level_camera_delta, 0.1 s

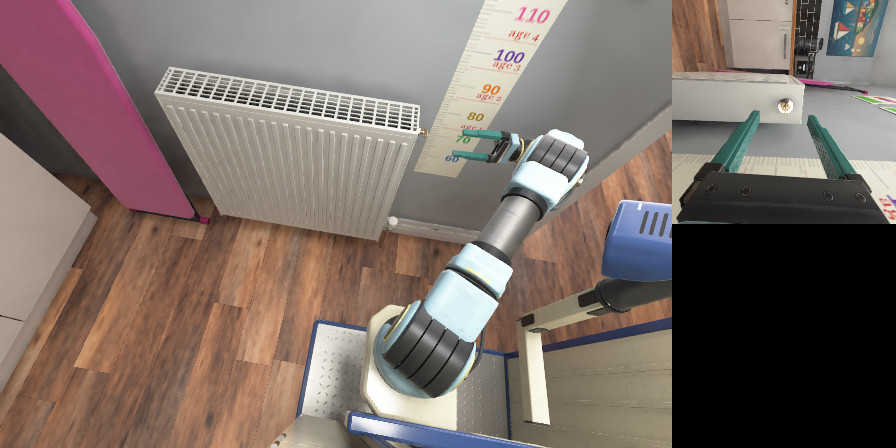R 379 720 619, -99 1 12, -1 -100 6, 70. Camera 1532, 4 89 45, 100 -4 0

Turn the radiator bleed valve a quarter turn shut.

R502500498500500500500
